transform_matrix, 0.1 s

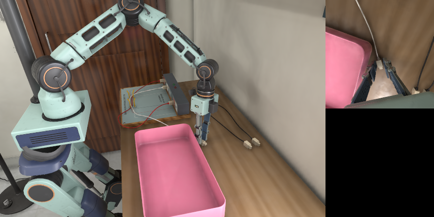R 537 -66 31, -9 -6 -99, 82 56 -11, 25. Base. Camera 293 -805 621, 11 86 -50, 98 -17 -7
matrix: -0.566 0.819 -0.090 0.537 0.824 0.563 -0.060 -0.066 0.001 -0.108 -0.994 0.031; gripper: 0.025
base: 0.000 0.000 0.000

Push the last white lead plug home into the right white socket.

matrix: -0.567 0.819 -0.090 0.536 0.824 0.564 -0.060 -0.066 0.001 -0.109 -0.994 0.021
base: 0.000 0.000 -0.001
